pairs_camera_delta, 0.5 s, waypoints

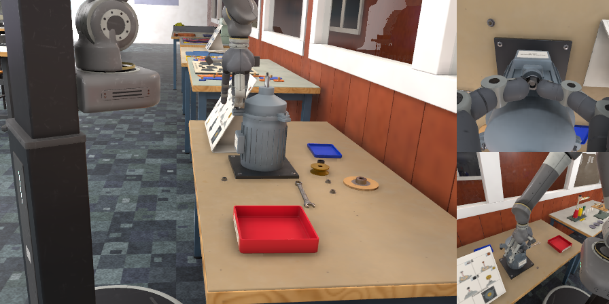R 25 -147 1367, -4 95 30, -10 -30 95, 8, tips 0 -17 158, 30 100 174, 0 14 160, -30 104 173. Base. Camera 488, 4 -95 -31

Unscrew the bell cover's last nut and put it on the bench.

position x=+1 y=+0 z=+0 rotation rx=+0.2 ry=+4.6 rz=+1.5 grip=-8 thumb thumb_x=+0 thumb_y=+5 thumb_z=-2 index index_x=+0 index_y=+10 index_z=-6 middle middle_x=+0 middle_y=-7 middle_z=-3 ring ring_x=+0 ring_y=+9 ring_z=-7 | base forward=+0 left=+0 turn_left=+0.0
